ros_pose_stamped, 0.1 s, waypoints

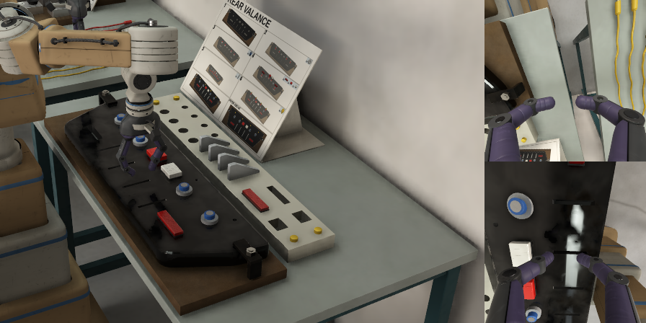R 263 -313 87, 0 0 -100, -100 0 0, 33, tips 0 -25 146, 0 24 146. L 338 299 141, 0 0 -100, 17 98 0, 26, tips 0 22 130, 0 -21 130. Base. Camera -308 -1707 1031, 44 73 -52, 87 -50 4
right_pose: {position: {x: 0.2631, y: -0.3135, z: 0.0874}, orientation: {x: 0.706, y: -0.708, z: -0.001, w: 0.000}}
right_gripper: {position: 0.0328}
right_thumb: {thumb_x: 0.0000, thumb_y: -0.0250, thumb_z: 0.1460}
right_index: {index_x: 0.0000, index_y: 0.0244, index_z: 0.1464}
left_pose: {position: {x: 0.3380, y: 0.2993, z: 0.1407}, orientation: {x: 0.087, y: 0.996, z: 0.001, w: 0.001}}
left_gripper: {position: 0.0260}
left_thumb: {thumb_x: 0.0000, thumb_y: 0.0217, thumb_z: 0.1297}
left_index: {index_x: 0.0000, index_y: -0.0209, index_z: 0.1304}
base: {forward: 0.0000, left: 0.0000, turn_left: 0.000}

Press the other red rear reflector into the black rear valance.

right_pose: {position: {x: 0.3216, y: -0.3515, z: 0.0832}, orientation: {x: 0.707, y: -0.708, z: 0.002, w: -0.001}}
right_gripper: {position: 0.0321}
right_thumb: {thumb_x: 0.0000, thumb_y: -0.0242, thumb_z: 0.1460}
right_index: {index_x: 0.0000, index_y: 0.0235, index_z: 0.1464}
left_pose: {position: {x: 0.3381, y: 0.2996, z: 0.1405}, orientation: {x: 0.087, y: 0.996, z: -0.002, w: 0.000}}
left_thumb: {thumb_x: 0.0000, thumb_y: 0.0219, thumb_z: 0.1297}
left_index: {index_x: 0.0000, index_y: -0.0203, index_z: 0.1300}
base: {forward: -0.0002, left: 0.0002, turn_left: 0.000}
